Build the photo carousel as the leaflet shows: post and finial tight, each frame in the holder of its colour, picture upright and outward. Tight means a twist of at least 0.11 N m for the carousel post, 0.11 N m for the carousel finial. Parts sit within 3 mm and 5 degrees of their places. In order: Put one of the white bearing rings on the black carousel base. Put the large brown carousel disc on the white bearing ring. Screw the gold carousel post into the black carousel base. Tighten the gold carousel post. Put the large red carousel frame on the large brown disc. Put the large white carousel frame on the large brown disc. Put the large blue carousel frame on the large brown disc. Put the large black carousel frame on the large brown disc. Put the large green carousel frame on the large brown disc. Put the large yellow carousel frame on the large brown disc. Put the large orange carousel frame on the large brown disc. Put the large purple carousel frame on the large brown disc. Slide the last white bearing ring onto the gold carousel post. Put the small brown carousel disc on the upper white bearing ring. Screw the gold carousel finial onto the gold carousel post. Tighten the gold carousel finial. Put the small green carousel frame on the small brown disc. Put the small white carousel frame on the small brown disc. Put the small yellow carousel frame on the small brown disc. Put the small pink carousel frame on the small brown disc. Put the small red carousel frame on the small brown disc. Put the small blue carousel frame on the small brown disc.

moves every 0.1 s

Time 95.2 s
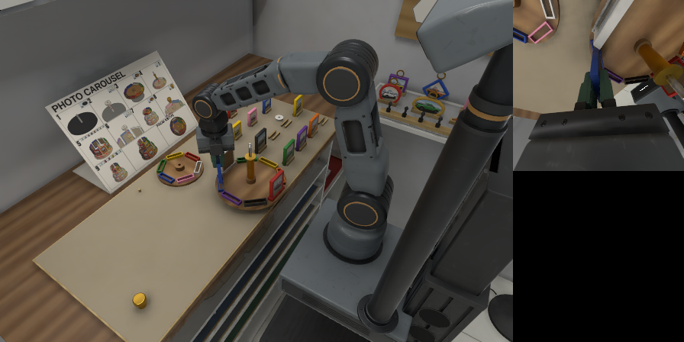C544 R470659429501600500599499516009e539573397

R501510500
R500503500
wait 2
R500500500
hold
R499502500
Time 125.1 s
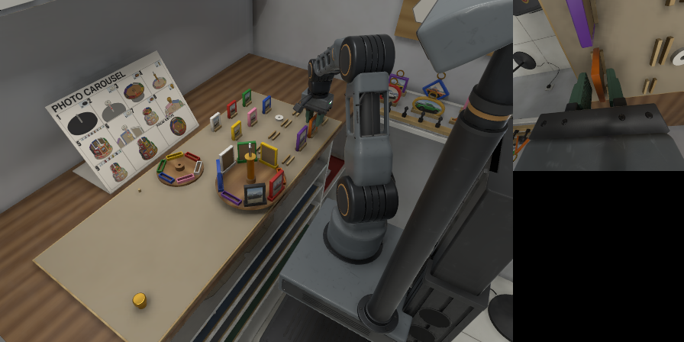C544 R548673499500600500417500555027e557581427

hold
hold
hold
R500499500
R500493500
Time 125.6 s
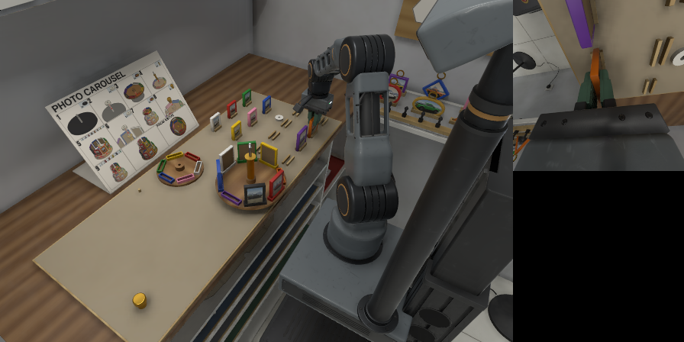C544 R548673499500600500416500555009e557581427

R500486500
R500475500
R500467500
R498461497500498500500
R495462492499497500500
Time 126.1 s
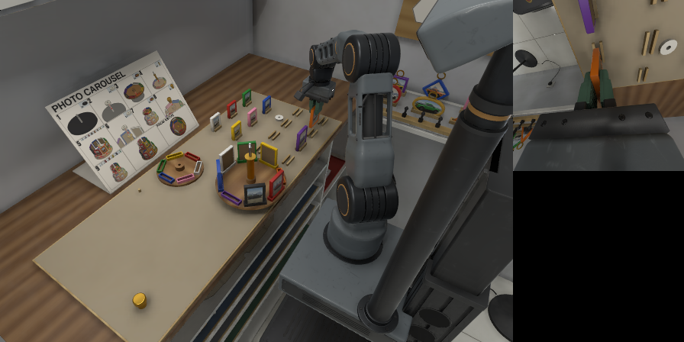C544 R548660499500600500416500554009e557577422

R489469481499493500500
R484479469500489500500
R478486456500486500500
R473488449499483500500
R471488445499482500500
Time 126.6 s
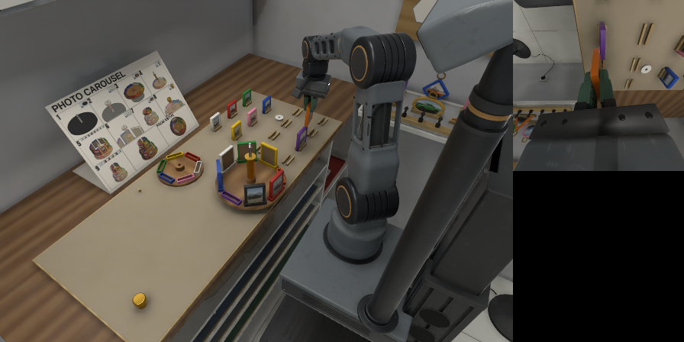C544 R539648482501600500407500536009e557571404

R471489444499481501500
R471489445499481501500
R471489446499481500500
R471489446500482500500
R473490448499483501500
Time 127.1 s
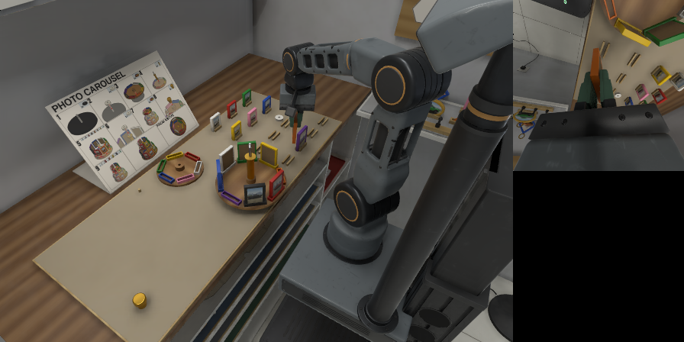C544 R524643453501600501400501504009e564569382

R477495455499485501500
R481502464499488500500
R487515476499492500500
R492527487499495500500
R497537494
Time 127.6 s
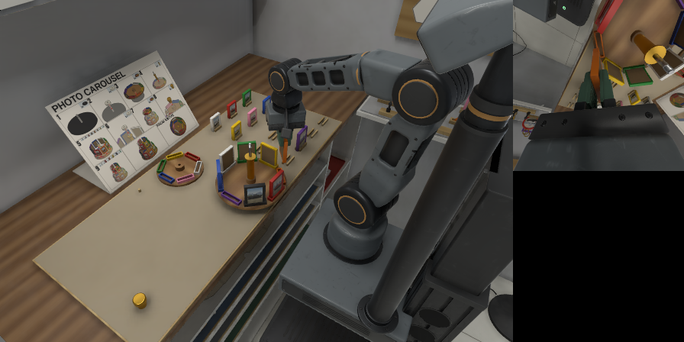C544 R516647437501600500401501484009e570570378

R499539498
R500532500
R500522500
R500511500
hold
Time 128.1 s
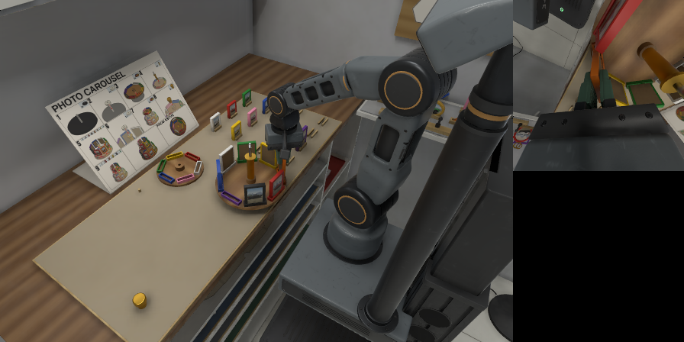C544 R516661436500600500401500484009e566569383

hold
hold
R500500500
R500502499500501500500
R500504499
R500505499
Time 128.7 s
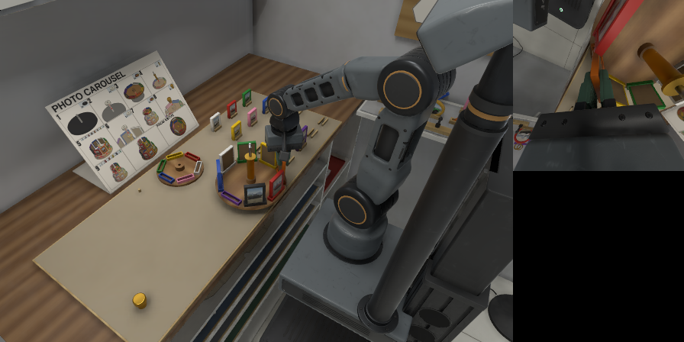C544 R516662436500600500401500485009e565569383

R500505500
R500506500
R500506500
R500506500
R500504500
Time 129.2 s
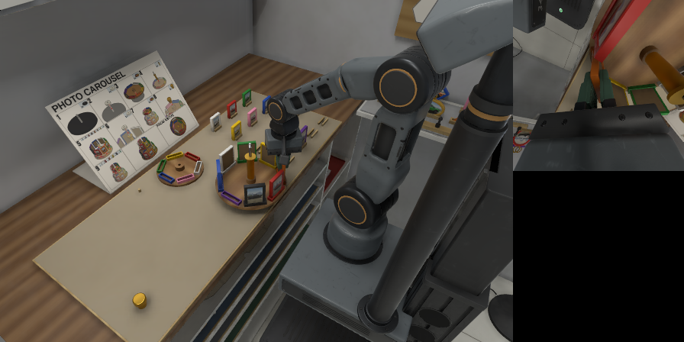C544 R516666436500600500401500485009e564569385

hold
hold
hold
R500500500500500500518
hold
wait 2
